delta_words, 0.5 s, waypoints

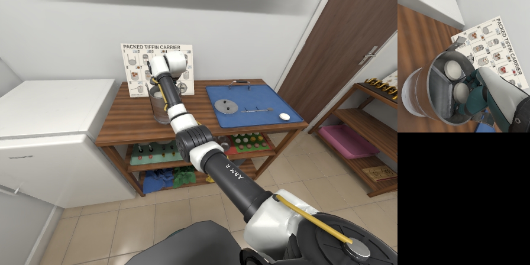R -118 384 621, 19 97 18, -68 0 73, 34, tips 15 12 124, 15 79 126, 6 44 67, -10 41 59, -21 41 53. Base. Head -25 40. Camera 507, 4 73 68, 100 -6 0

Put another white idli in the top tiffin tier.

R right 0 open 3t501497500i500503500m500500500r500500500l501500501 B500500500
